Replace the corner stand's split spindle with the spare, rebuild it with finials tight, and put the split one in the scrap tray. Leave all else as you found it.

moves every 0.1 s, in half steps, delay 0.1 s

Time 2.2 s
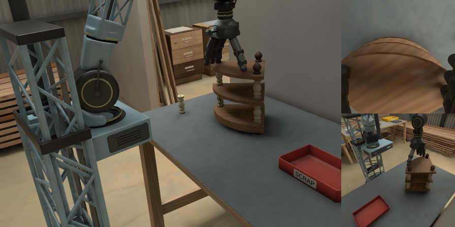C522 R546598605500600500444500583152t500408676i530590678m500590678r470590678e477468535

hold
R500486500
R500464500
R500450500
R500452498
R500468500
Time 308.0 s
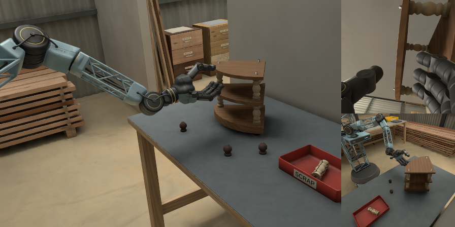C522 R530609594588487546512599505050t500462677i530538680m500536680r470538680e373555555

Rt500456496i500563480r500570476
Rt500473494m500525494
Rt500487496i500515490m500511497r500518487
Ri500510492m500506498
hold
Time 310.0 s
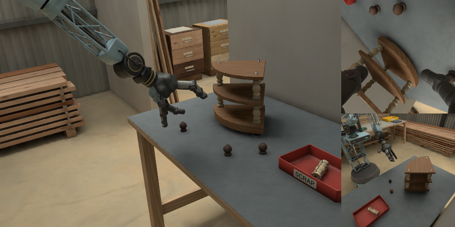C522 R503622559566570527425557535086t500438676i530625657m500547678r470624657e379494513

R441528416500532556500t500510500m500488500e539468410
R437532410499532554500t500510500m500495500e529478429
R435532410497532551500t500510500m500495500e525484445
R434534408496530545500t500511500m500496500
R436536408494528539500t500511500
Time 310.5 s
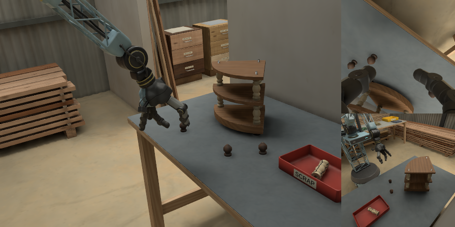C522 R487630538536592514421523556060t500452676i530625657m500535678r470624657e387486493

R436538408493526535500t500512500
R434536408493524531500t500503500i500499501m500494499r500499501
R434536408495520527500t500509498i500496503m500483496r500494505
R434536406494518523500t500502500i500499500m500501500r500501499e506494475
R434536406496514519500t500503499m500501500r500501499e504494476
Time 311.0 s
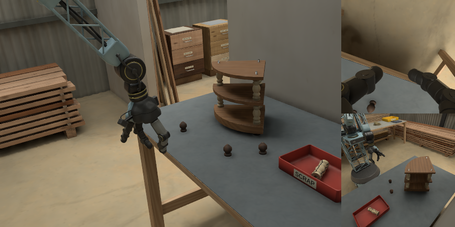C522 R470639515513599505430506571037t500464675i530622659m500524676r470621660e390484484

R432536408495510515500t500501501i500503497m500510502r500503497
R434536408495508513500m500505501
R437534414495508511500r500501499
R449528429497508508500
R460520446497506506500
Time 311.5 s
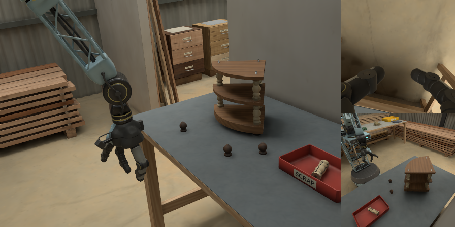C522 R455647495503600501435501576043t500465676i530624657m500532678r470624657e390482477

R477512468498504504500
hold
hold
R500500500
hold
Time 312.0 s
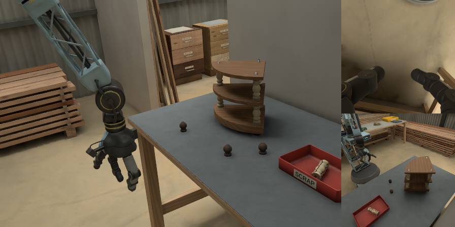C522 R449650487501600500438500578043t500466676i530624657m500532678r470625657e391482474

hold
hold
B503500500
B510500500
B520500500
B530500500
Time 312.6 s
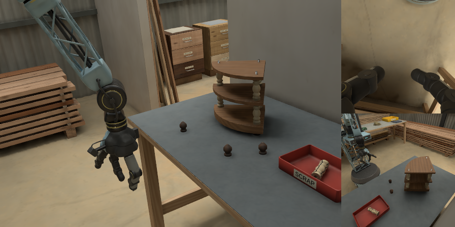C522 R451650488501600500438500578043t500466676i530624657m500532678r470625657e392482475

B539500500
B548500501
B556500501
B563500501
B568500500
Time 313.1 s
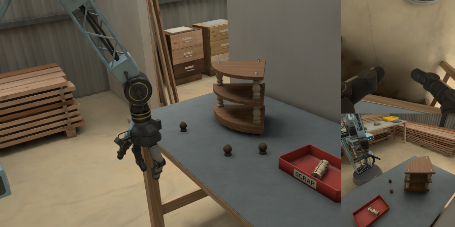C522 R469650502501600500438500578043t500466676i530624657m500532678r470625657e409482487

B572500500
B574500500
B575500500
B574500501
B572500501
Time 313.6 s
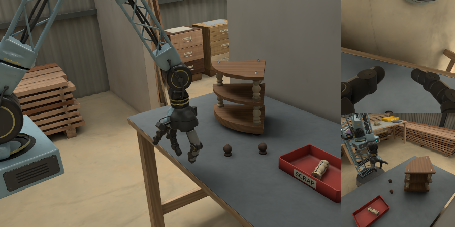C522 R496650520501600500438500578043t500466676i530624657m500532678r470625657e438482507

B568500501
B563500500
B557500500
B549500500
B540500500
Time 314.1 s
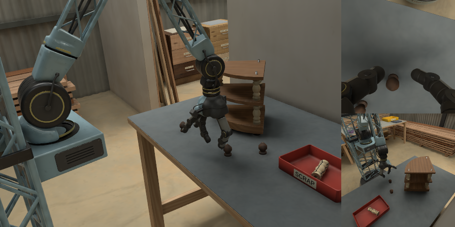C522 R526650541500600500437500578043t500466676i530624657m500532678r470625657e466482526

B530500500
B520500500
B510500500
hold
hold
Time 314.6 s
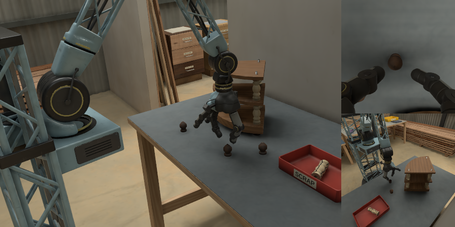C522 R535650548500600500437500578043t500466676i530624657m500532678r470625657e477482534

hold
hold
R504516498
R506532495t500502500m500499500
R508548495t500503499i500499501m500497499r500499501
R506548497t500507498i500497503m500491498r500495504
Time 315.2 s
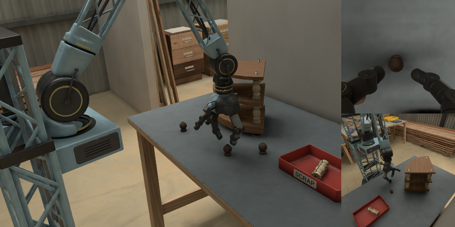C522 R535653547500600500437500578043t500466676i530624657m500532678r470625657e480484535

R500544498t500501500i500501500m500499500r500501500
R500534498t500504499i500498502m500495499r500499501
R500518500t500499501i500501499m500502501r500502498
R500506500t500503501m500498501r500501499
Rt500503501m500498501
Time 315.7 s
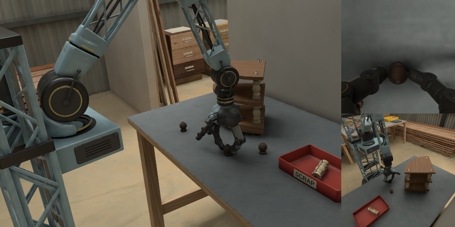C522 R536662546500600500437500578034t500470675i530623658m500527677r470623658e487490536

Rt500504501m500497501
Rt500505500m500496500
Rt500505500m500495500
Rt500506498i500499501m500492497r500498502
Rt500512496i500494505m500481493r500494505
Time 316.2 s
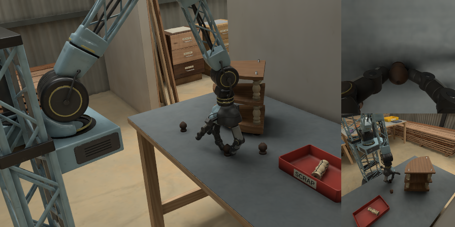C522 R536663546501600500437500578028t500474676i530624657m500525678r470625657e487490536

Rt500518492i500493506m500471487r500493506
Ri500492506r500492506
Rt500519493i500492506m500471488r500492506
R500488500i500492506r500492506
R500466500i500492505r500492505
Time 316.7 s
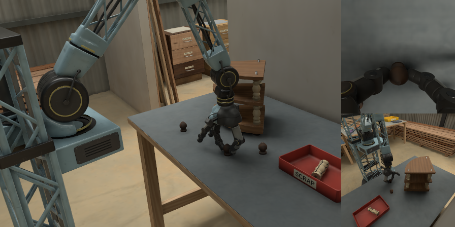C522 R536663546500600500437500578025t500476675i530614665m500523678r470614665e487490536

R504438504500496500500i500492505r500492505
R511414507500490500500i500492505r500492505
R524402514500478500500i500492505r500492505e444456482
R536400520500464500500i500492505r500492505e452464479
R545402528500454502500i500492504r500492504e464472478
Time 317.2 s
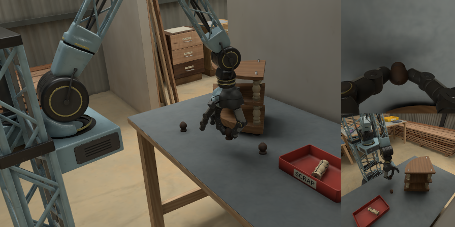C522 R538647548501600500432500573025t500476675i530604672m500523678r470604672e477481532

R549404531500450502500
R549402531500450500500
R549404531500450500500i500498501r500498501
R549404531500450500500
R550406533500450500500
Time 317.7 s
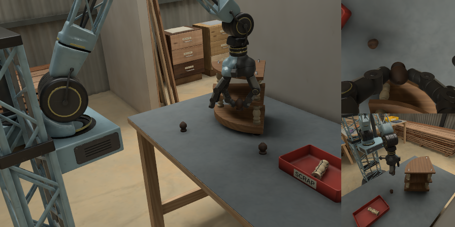C522 R551619556500600500406500535025t500476675i530595676m500523678r470596676e469475526

R548406539500450500500
R547408547500450500500
R548414553500450500500
R546420562500448500500
R543426568500450500500
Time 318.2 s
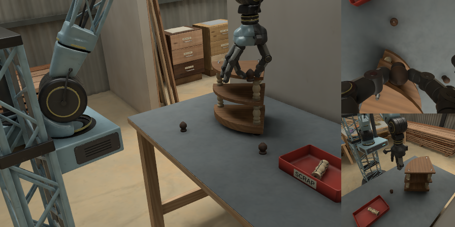C522 R563596566500600500400500491025t500476675i530595676m500523678r470595676e469474524

R540434572500454500500
R531450563500460500500e531518507
R523466550502470500500e533518489
R513480531502482500500e528514481
R507492513e515508486
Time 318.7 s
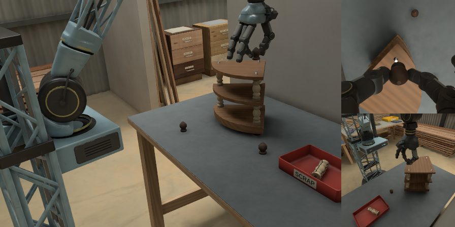C522 R571582581500600500409500458025t500476675i530595676m500523678r470595676e476478525

Re504502496
hold
R500500500
hold
hold
hold
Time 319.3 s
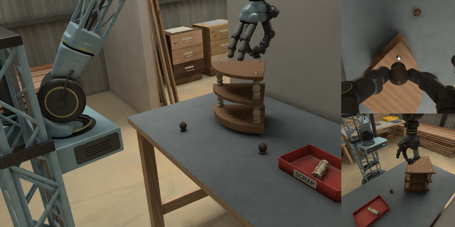C522 R571582582500600500410500456025t500476675i530595676m500523678r470595676e478480523

R500500500
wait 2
R500516500
R498532500
R498548500e517510492
R496550500e522512484
R498544498e521510486
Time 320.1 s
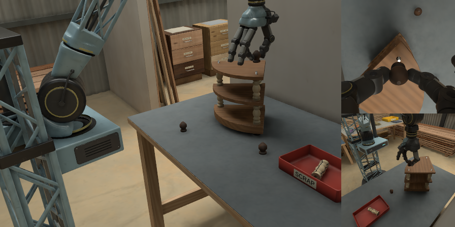C522 R571587583500600500410500456025t500476675i530595676m500523678r470595676e480481523

R498534500
R498518502
R500506500
hold
hold
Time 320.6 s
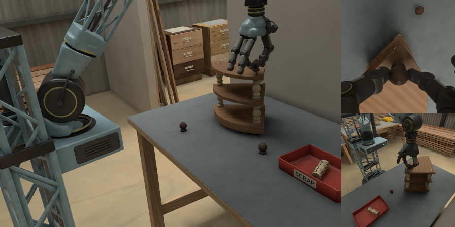C522 R571595583500600500410500456025t500476675i530595676m500523678r470595676e483482522

hold
hold
R500502500
R500506500
R500510500
R500510500
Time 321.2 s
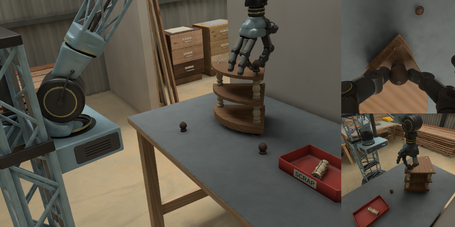C522 R571595582500600500410500456025t500476675i530595676m500523678r470595676e483483522

R500508500
hold
hold
R500498502500498498500
hold
